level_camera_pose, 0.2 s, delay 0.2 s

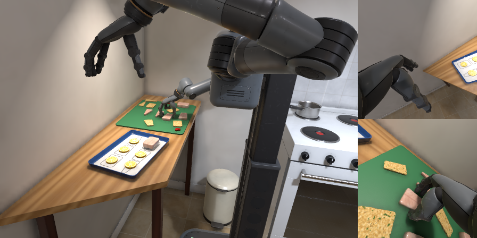R -42 569 1373, 1 100 -1, -96 1 29, 54, tips 17 12 124, 27 82 125, 6 82 125, -13 40 66. L -146 138 604, 1 100 0, 99 -1 -15, 96, tips 17 13 122, 29 -106 123, 6 -107 125, -18 -107 121. Base. Camera 603, 2 40 92, 100 -5 0
R490642593501600499404501529054t500500500i500500500m500500500r500500500 L464535401501600500599499485096t500500500i500500500m500500500r500500500 B500500500

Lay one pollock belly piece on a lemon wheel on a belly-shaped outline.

R490643593501600499404501529051t500502500i500497500m500497500r500501500 L464535401501600499599499485096
